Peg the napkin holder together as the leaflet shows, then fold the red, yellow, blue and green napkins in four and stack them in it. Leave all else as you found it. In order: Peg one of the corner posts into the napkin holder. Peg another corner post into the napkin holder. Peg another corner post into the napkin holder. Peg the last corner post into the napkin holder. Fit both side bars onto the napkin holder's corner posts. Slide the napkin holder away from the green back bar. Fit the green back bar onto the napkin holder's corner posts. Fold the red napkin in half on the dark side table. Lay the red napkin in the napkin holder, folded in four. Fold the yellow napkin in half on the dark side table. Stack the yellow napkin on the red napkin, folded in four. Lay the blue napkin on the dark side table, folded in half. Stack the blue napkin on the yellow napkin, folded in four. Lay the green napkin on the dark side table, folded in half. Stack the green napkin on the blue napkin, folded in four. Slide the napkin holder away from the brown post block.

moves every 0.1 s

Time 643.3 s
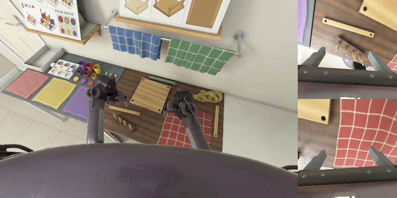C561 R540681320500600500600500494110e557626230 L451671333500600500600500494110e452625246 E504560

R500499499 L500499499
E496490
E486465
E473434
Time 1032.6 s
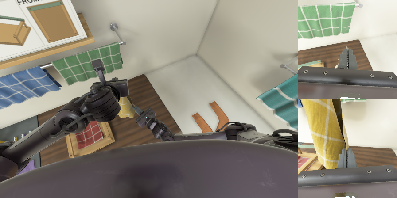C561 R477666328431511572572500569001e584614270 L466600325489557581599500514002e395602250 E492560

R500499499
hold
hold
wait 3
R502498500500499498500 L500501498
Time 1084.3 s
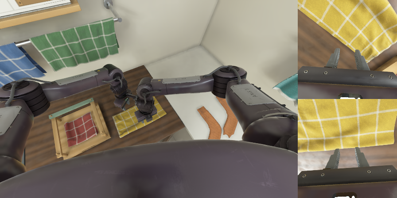C561 R496675309500600500588501547038e566583308 L465675331500600499458500409038e413577288 E492560

R497501497 L511499506501518500500
R497501497 L510499506500517500497
R497502497 L510499507500518500500
R497502497 L511499507500518500500
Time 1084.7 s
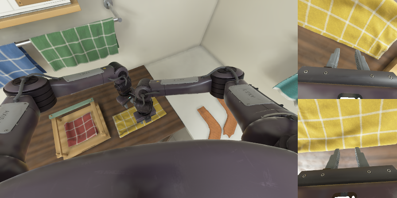C561 R495676308500600500589501546038e565584308 L470675335500600500432500427038e418575292 E492560

R497502497 L511499507500518500500
R497502497 L510499506501518500500
R498503497 L509502505501516500500
R498505497 L507506504500513500500
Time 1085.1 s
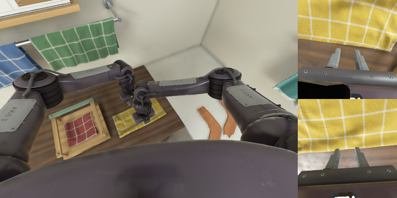C561 R493678307500600500588501547038e563585307 L474676338500600500415500447035e424574294 E492560

R498509498 L505513502500508500500
R499511498 L503518500
R500509498 L500516498
R500506499 L500510498
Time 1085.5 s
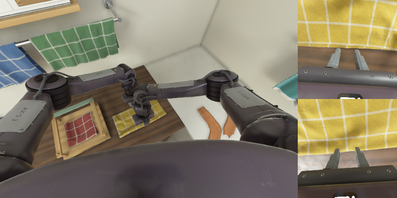C561 R493682307500600500588500547038e562587306 L476682339500600500411500454035e428577294 E492560

R499503499
L500500499
hold
hold
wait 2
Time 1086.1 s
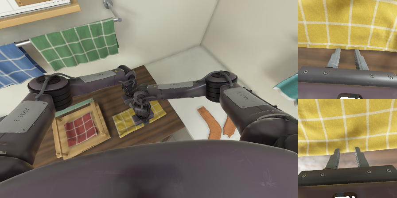C561 R493683307500600500588501547038e562587306 L476684339500600500412500453035e429578294 E492560

hold
L499498498
hold
hold
hold
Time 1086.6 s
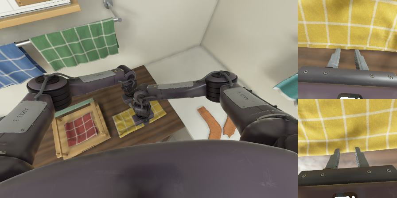C561 R493683307500600500588501547038e562587306 L475683339500600500412500453035e428578294 E492560

R500504500 L500504499
R500509500 L500508499
R500511499 L500510499
R500510499 L500509500
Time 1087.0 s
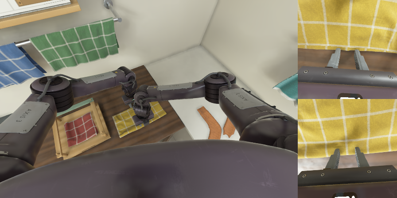C561 R493686307500600500588501547038e561588306 L475686339500600500412500453035e430579293 E492560

L501505499
R501501498
L500499499500500500497
hold
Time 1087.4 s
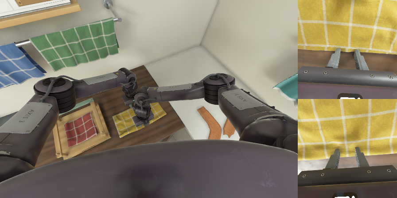C561 R493688307500600500588501547038e561589305 L476688339500600500412500453035e431580293 E492560

hold
L499499498500500500508
hold
L500499499
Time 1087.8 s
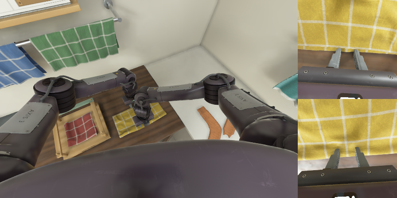C561 R493688307500600500588501547038e561589305 L475688339500600500412500453032e431580293 E492560

hold
hold
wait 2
R500500499
R500501499 L500501499
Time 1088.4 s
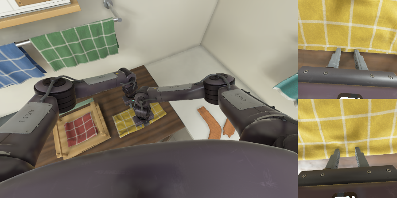C561 R493688307500600500588501547038e561589305 L476688339500600500412500453033e431580293 E492560

R500502499 L500503499
R500503499 L500503498
hold
hold
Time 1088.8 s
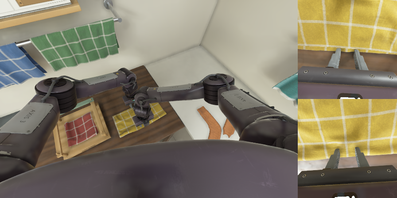C561 R493688307500600500588500547038e561589306 L475688340500600500412500453033e432580294 E492560

hold
hold
R500502499500500500497 L500503498500500500497
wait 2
L500502498
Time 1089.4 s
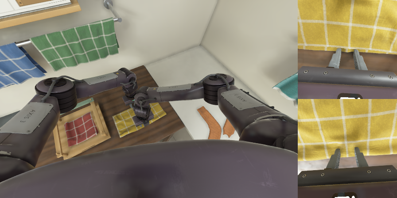C561 R492688307500600500588500547035e561589306 L475688340500600500412500453031e432580294 E492560

hold
hold
R500501499500500500496 L499503498500500500497
hold
hold
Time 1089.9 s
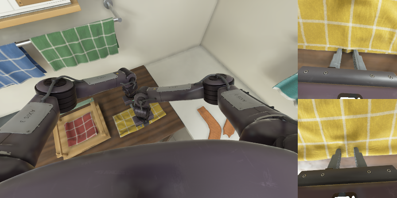C561 R492688307500600500588500547032e560589306 L475688340500600500412500453027e431580294 E492560

R501502499 L500502498
R501502499500500500496 L500502498500500500496
L500503498
hold
hold
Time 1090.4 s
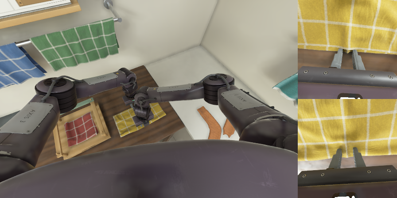C561 R493688307500600500588500547028e561589306 L476688340500600500412500453024e432580294 E492560

R500503499500500500495 L499503498500500500497
hold
R500502499
hold
R500502499500500500496 L500503499500500500497
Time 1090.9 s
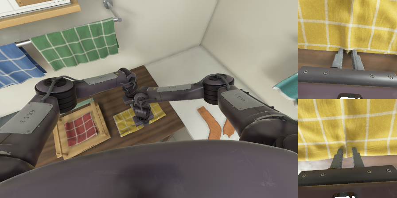C561 R492688307500600500588500547023e560589306 L475688340500600500411500453021e431580294 E492560

hold
L500502498
hold
R500502499500501500495 L500503498501499500497
hold
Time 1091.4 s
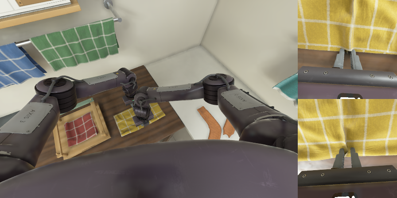C561 R492688307500600500589500546015e560589306 L476688340500600500412500453015e431580294 E492560

R501502499500500500500 L499502498500500500500
hold
R500503499500500500496 L500503498500500500496
hold
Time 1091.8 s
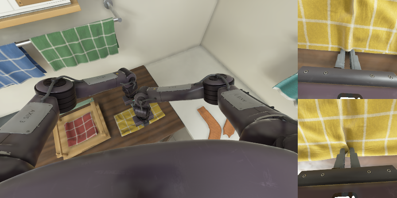C561 R492688307500600500589500547012e560589306 L475688339500600500412500453011e431580294 E492560

R500502498
hold
R501502499500500500496 L500503498500500500496
hold
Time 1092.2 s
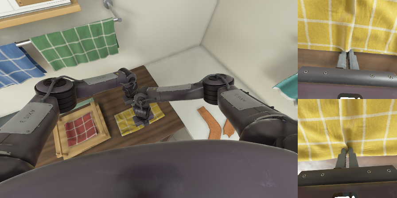C561 R492688307500600500589500546006e560589306 L476688340500600500412500453005e431580294 E492560

R501503498500500500497 L499502498500500500497
hold
L499503499
R501503499
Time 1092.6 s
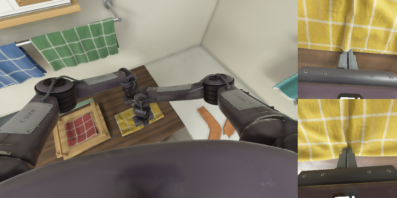C561 R492688307500600500589500546002e561589306 L476688340500600500412500453002e431580294 E492560

R501503499500500500497
L499503498500500501504
hold
R501503499500500500504
hold
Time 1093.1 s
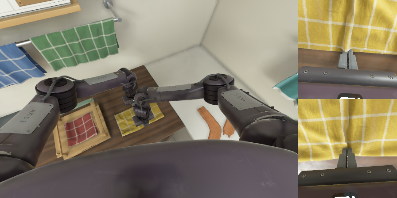C561 R492688308500600500589500546002e561589306 L476688340500600500412500453002e432580294 E492560

hold
hold
L499503498500500500500
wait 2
R501500498 L499500498
R501496498 L499496498
R501491499 L499491499
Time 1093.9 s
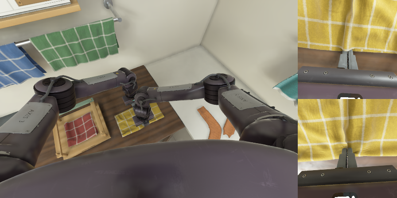C561 R493687307500600500589500546002e561589305 L475687339500600500412500453002e431580293 E492560

R501488499 L500487499
R500487498 L500485499
R500487498499500499500 L500486498
R501489499 L499490499
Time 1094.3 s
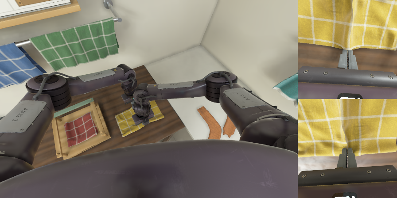C561 R493681307500600500589500547002e562587306 L475682339500600500412500453002e428577294 E492560

R500493499 L499493500
R500497499
hold
hold
R501499498 L500499498
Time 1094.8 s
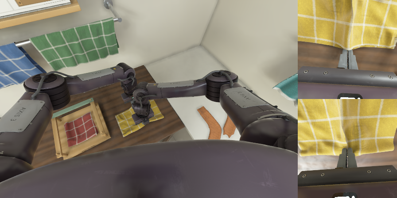C561 R493680307500600500589500546002e562587306 L475680339500600500412500453002e428576294 E492560

R500494498e499493501 L500494499e502495500
R500486499e499485501 L500485499e502486501
R500478499e499480501 L500478499e502480501
R501476498e500479501 L500476499e501479501
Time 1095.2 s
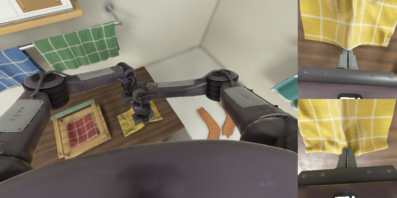C561 R493680307500600499588500547002e562585307 L475680339500600500412500453002e427575294 E492560

R501478499e500481500 L500478499e502481500
R500482499e499481499 L500481499e503482500
R500488499e498484499 L500488499e505485500
Re498492499 L500495499
